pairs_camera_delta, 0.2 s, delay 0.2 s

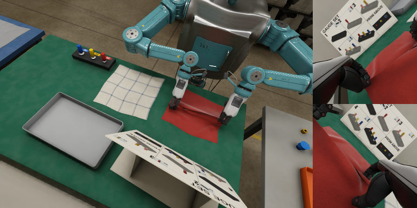R 101 -11 820, -10 54 83, -42 73 -53, 64, tips 15 7 124, 21 86 126, 4 86 125. L 296 63 738, -9 54 84, 43 -74 52, 0, tips 16 -43 123, 21 -57 124, 4 -55 124. Base. Camera 686, 9 -54 -84

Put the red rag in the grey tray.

R: position x=+2 y=+1 z=+1 rotation rx=+0.1 ry=+0.1 rz=+0.0 grip=-22 thumb thumb_x=+0 thumb_y=+7 thumb_z=+0 index index_x=+0 index_y=-6 index_z=+0 middle middle_x=+0 middle_y=-5 middle_z=+0 | L: position x=+0 y=+0 z=+0 grip=+1 thumb thumb_x=+0 thumb_y=-4 thumb_z=-1 index index_x=+0 index_y=+3 index_z=-1 middle middle_x=+0 middle_y=+0 middle_z=+0 | base forward=+0 left=+0 turn_left=+0.0
